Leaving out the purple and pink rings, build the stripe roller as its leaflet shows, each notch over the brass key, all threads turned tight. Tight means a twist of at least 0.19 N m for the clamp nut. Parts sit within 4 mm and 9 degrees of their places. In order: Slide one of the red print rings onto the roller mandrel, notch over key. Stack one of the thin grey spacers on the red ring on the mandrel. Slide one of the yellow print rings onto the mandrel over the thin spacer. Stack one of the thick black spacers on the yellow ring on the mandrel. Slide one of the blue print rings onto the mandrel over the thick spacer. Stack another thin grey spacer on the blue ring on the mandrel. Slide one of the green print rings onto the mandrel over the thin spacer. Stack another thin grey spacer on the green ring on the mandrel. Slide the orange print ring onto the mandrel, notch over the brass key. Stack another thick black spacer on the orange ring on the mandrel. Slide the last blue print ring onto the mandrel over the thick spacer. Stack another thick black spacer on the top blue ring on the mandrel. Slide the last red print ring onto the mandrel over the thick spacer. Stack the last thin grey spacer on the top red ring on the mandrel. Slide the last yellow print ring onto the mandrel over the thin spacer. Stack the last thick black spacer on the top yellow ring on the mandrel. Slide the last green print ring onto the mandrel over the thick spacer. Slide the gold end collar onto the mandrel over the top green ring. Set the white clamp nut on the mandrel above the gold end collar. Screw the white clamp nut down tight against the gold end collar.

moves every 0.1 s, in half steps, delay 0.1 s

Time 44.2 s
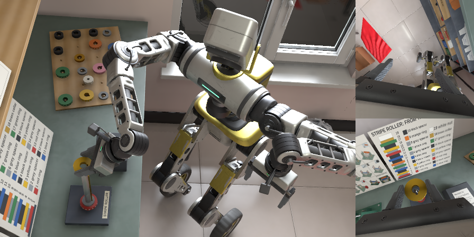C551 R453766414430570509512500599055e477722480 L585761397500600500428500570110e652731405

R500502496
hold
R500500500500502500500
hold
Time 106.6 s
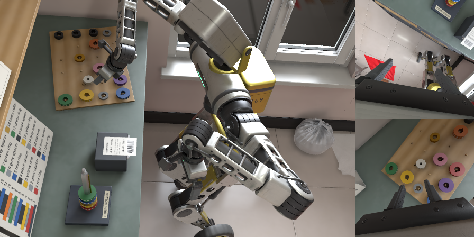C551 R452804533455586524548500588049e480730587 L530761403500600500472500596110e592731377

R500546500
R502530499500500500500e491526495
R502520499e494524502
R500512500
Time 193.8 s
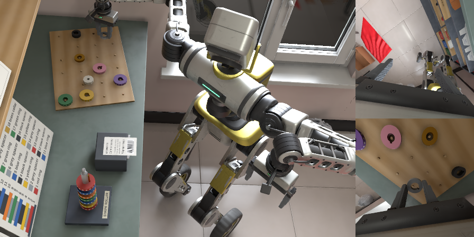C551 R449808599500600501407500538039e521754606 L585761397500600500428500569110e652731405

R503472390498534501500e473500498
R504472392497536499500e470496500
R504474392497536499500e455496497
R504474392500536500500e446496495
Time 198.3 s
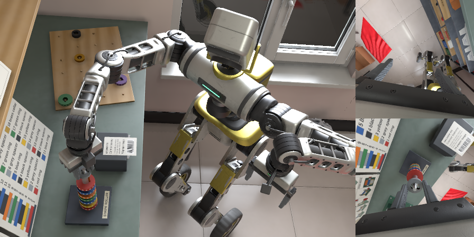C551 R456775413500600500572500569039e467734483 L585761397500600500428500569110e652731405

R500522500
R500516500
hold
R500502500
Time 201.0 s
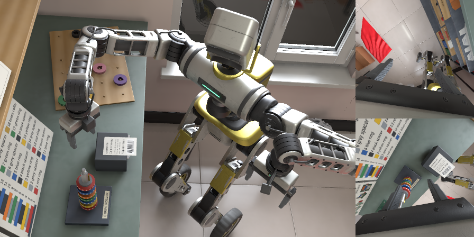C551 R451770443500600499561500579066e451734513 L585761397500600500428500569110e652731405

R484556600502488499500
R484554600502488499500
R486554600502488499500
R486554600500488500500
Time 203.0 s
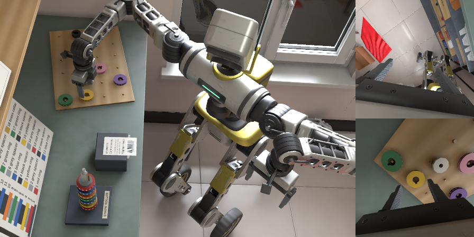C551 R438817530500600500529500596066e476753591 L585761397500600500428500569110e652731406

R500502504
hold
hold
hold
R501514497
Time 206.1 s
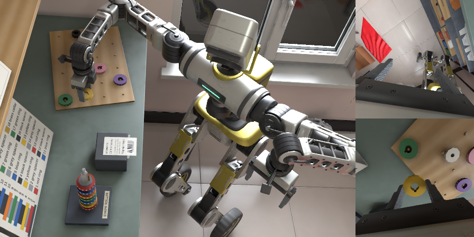C551 R440808515500600500523500597055e466753582 L585761397500600500428500569110e652731406

R513454403500490500500e446478419 Le501502497
R515454402500490500500
R513454403498490501500
R515454402497488499500
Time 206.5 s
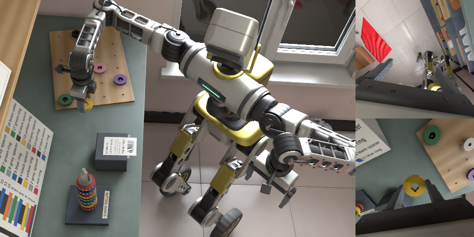C551 R444797494500600501516499599055e454749565 L585761397500600500428500569110e652731405

R515454402499488498500
R515454404500490500500
R513454403500490500500
R513452403498490501500
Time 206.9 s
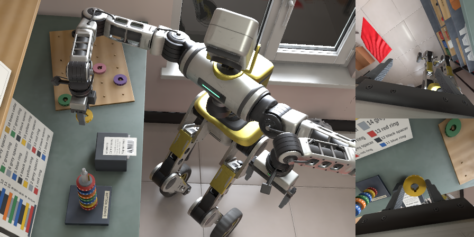C551 R447788473501600500508499600055e447745544 L585761397500600500428500569110e652731405

R515454402498490501500
R515454404498490501500
R515454402500490500500
R513454403500490500500
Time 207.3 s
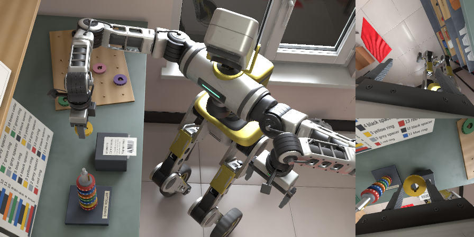C551 R450778453501600500500500600055e448739523 L585761397500600500428500569110e652731405

R515456402498490501500
R515462402499490503500
R514472405499490503500
R510482413498492501500
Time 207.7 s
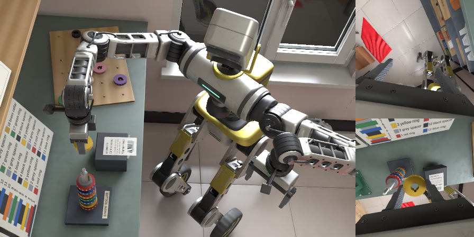C551 R453768432501600501493500600055e455733501 L585761397500600500428500569110e652731405

R508496431
R506504449498498501500
R503508466
R502506475500498500500
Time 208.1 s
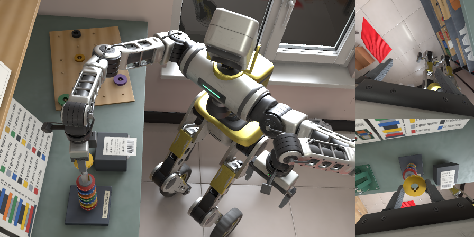C551 R456767416501600500488500599055e468732483 L585761397500600500428500569110e652731405

R500504485
R501502491
hold
hold
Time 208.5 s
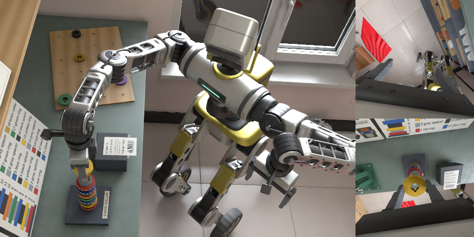C551 R456767413501600500488500599055e470732481 L585761397500600500428500569110e652731405

hold
R500516500501500502500
R501532502
R501538502
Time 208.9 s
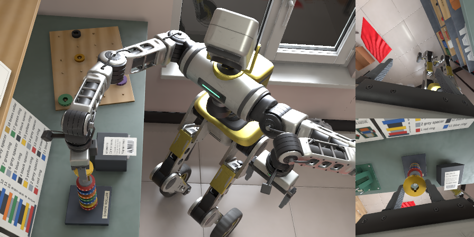C551 R456770413500600500488500599055e470732481 L585761397500600500428500569110e652731405

R500532500
R500526500
R500524500
R500522500498500501500
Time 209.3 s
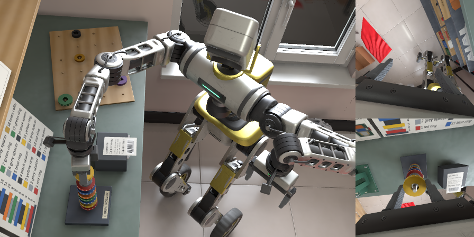C551 R456776413500600500488500599055e467736482 L585761397500600500428500569110e652731405

R500516500
R500508500
hold
hold
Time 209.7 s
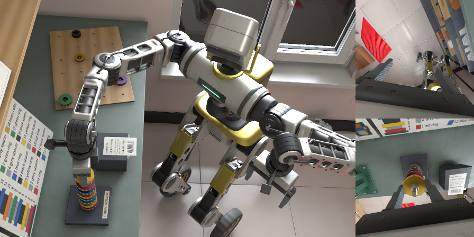C551 R456779413500600500488500599055e466738483 L585761397500600500428500569110e652731405

hold
R500512500
R500526500
R498528501
R498518501500500500511
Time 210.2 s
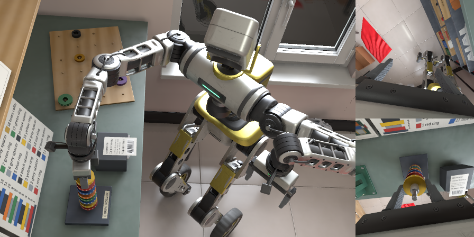C551 R456783413500600500488500599055e465739484 L585761397500600500428500569110e652731405

R500508500
hold
hold
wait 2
R500474500
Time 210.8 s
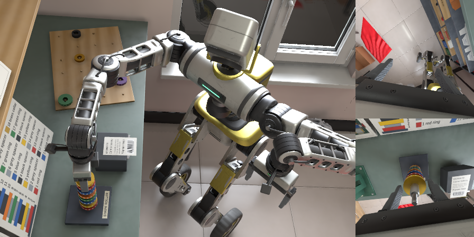C551 R456784413500600500488500599066e464740484 L585761397500600500428500569110e652731405

R500446500500500500483
R500422500
R499418503
R496430521500492500500
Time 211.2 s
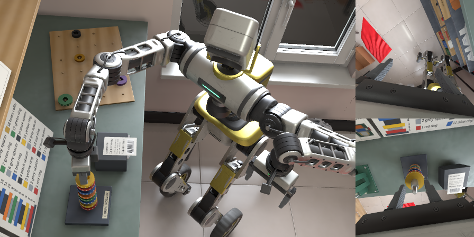C551 R456775413500600500488500599049e467735483 L585761397500600500428500569110e652731405

R493450544502482499500
R485474572500472500500e449480570
R480494591500464500500e438484599
R478512605500462500500e438496609
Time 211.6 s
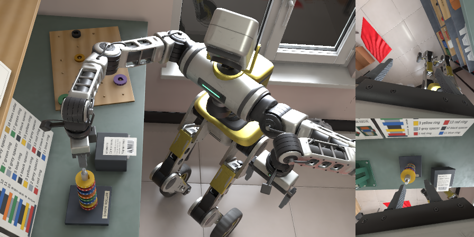C551 R454763421499600500476500597049e463729490 L585761397500600500428500569110e652731405

R479522609502464499500
R479528609502466499500
R479530609502468499500
R479530609501468497500
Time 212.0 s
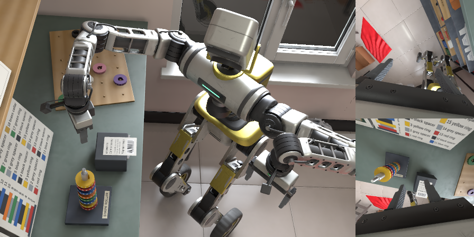C551 R449767444499600500451500587049e451731514 L585761397500600500428500569110e652731405

R479530609501468497500
R479532609500468500500
R479532607500468500500
R479530607502468499500
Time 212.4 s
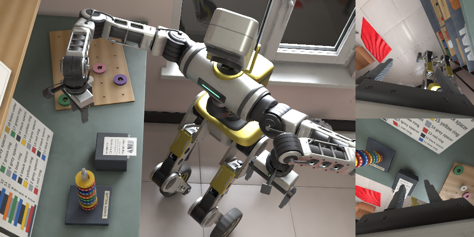C551 R445773467500600499432500573049e448738537 L585761397500600500428500569110e652731405

R479530607502468499500
R479530607502468499500
R479530607500468500500
R479530607500468500500
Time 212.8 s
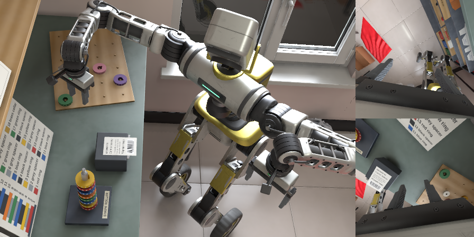C551 R440780490500600500417500555049e452745559 L585761397500600500428500569110e652731405

R479530607502468499500
R479530607502468499500
R479530607500468500500
R479530609500468500500
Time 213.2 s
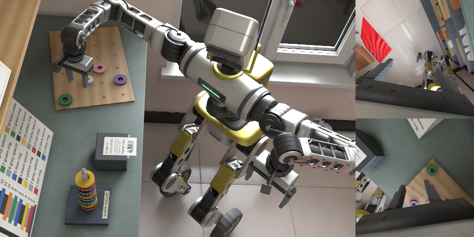C551 R436786513500600500406500534049e462751578 L585761397500600500428500569110e652731405

R479530609503468501500
R479530607503468501500
R478530605500468500500e560520544
R479530607500468500500e554520535
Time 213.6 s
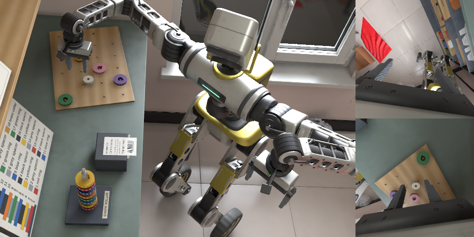C551 R431793536500600500401500512049e475754591 L585761397500600500428500569110e652731405

R479530607500466500500e549516529
R479530607502466499500
R479530607502468499500
R481530608501468502500
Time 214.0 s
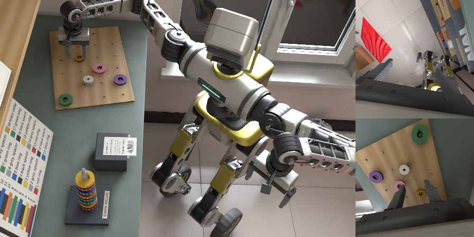C551 R427799559500600500401500488049e486757598 L585761397500600500428500569110e652731405

R479530609501468502500e527504512
R479530607500466500500e516504506
R479530607502466499500e503504501
R479530607503468501500
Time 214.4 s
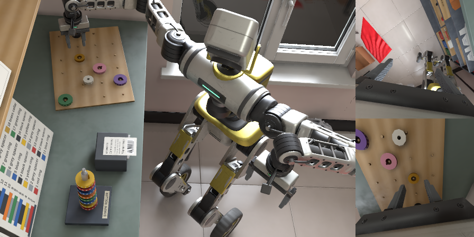C551 R422807585501600499407500462049e492758600 L585761397500600500428500569110e652731405

R480530606501468502500
R480528600500468500500
R479526594500470500500
R482520575503476501500e472506486
